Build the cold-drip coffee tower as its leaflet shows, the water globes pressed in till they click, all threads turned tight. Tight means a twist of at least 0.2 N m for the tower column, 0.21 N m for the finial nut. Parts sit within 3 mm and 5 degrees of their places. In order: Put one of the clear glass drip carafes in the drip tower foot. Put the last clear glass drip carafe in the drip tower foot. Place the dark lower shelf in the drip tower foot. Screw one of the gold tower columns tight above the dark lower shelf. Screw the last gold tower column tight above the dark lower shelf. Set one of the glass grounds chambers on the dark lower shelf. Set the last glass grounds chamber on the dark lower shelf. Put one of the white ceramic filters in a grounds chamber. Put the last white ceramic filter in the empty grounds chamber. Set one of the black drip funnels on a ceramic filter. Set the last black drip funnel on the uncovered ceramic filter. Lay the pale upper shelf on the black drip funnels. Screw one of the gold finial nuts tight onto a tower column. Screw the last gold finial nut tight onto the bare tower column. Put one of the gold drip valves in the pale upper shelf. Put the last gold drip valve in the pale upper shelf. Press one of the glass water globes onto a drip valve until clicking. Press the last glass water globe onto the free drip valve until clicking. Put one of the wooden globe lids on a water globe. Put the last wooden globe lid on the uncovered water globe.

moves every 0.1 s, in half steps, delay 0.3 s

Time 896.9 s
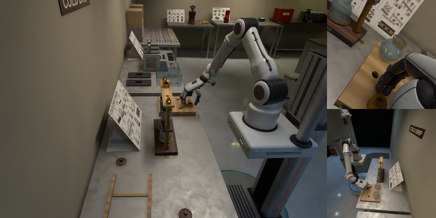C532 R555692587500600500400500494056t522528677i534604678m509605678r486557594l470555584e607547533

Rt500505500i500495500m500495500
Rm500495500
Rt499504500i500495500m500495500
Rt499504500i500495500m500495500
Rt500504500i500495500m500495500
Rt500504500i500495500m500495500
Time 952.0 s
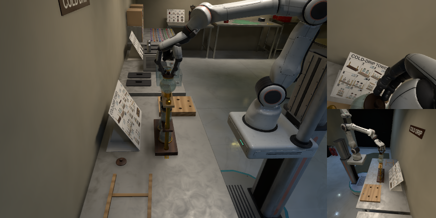C532 R508592492500600500404500528026t521543677i534591678m509590678r486558588l469557579e641516465

R486470485500502500500r500500503l500501502
R475488476500504500500r500500503
R464510466500506500500l500501502
R452532455500510500500m500499500
R444548449500516500500
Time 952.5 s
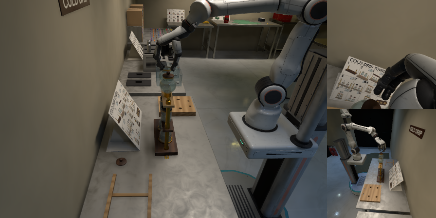C532 R506586490500600500404500529031t521540677i534593678m509593678r486557592l470555583e641516465

R441558444500522500500
R440562442499526502500
R441566444499530502500
R443568445501530502500
R443570445501530502500
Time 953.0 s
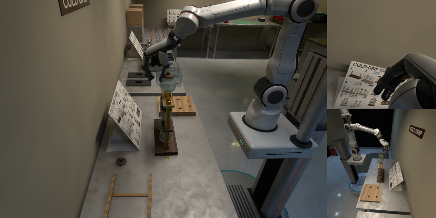C532 R492597476501600500410501543031t521540677i534593678m509592678r486558594l470555585e627515468

R444568447501530502500
R444572449499532502500
R447572452499530502500
R450574456501528502500
R453574459501528502500
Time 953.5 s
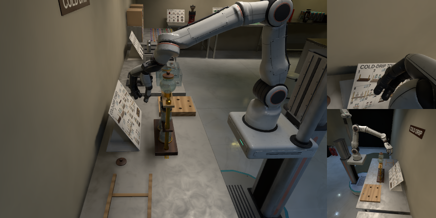C532 R476615462501600500426501567031t521540677i534593678m509592678r486558594l470555585e603518464

R456578462501528502500
R458578470500528500500
R461580473498528501500
R463582477499528502500
R466582480501526502500
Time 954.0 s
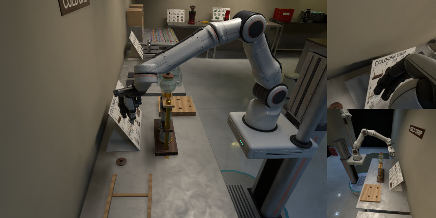C532 R463636450501600501447500585031t521540677i534593678m509592678r486558594l470555585e578531453

R469584486501526502500
R473586493499526502500
R474590497498526501500
R478590504498524501500
R484592511501520502500
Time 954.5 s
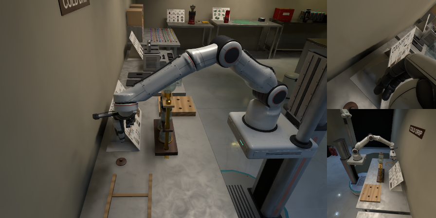C532 R453659444501600501472500596031t521540677i534593678m509592678r486558594l470555585e558552445

R490588515501516502500
R494582516499512502500
R496566516
R499548513498502501500
R500522506
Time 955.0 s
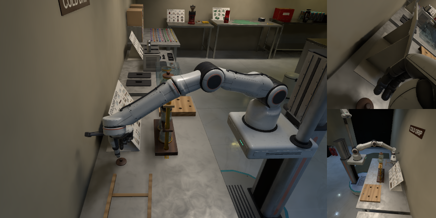C532 R448684446501600501492499600031t521540677i534593678m509592678r486558594l470555585e546577442

R501506504
R501498502501500502500
hold
R502500501
R505512505
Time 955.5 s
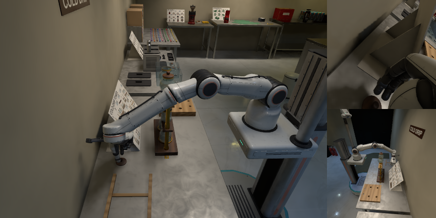C532 R447693448501600500494500600031t521540677i534593678m509592678r486558594l470555585e544585443

R508526508
R508530508
R506524507
R506516507
R504510505
